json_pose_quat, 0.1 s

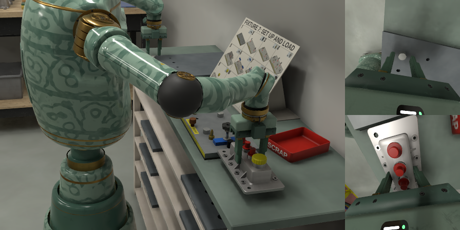R 454 -323 68, 1 0 -100, 99 11 1, 56. L 288 684 47, -1 -1 -100, 99 12 -1, 41. Base. Camera 90 -1375 691, 13 90 -42, 99 -13 3
{"right": {"position": [0.454, -0.323, 0.068], "rotation": [0.004, 0.669, 0.744, 0.002], "gripper": 0.056}, "left": {"position": [0.288, 0.684, 0.047], "rotation": [0.002, 0.664, 0.748, -0.007], "gripper": 0.041}, "base": [0.000, 0.000, 0.000]}

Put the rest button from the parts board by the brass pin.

{"right": {"position": [0.454, -0.322, 0.070], "gripper": 0.046}, "left": {"position": [0.288, 0.684, 0.036], "rotation": [0.000, 0.665, 0.747, -0.004]}}
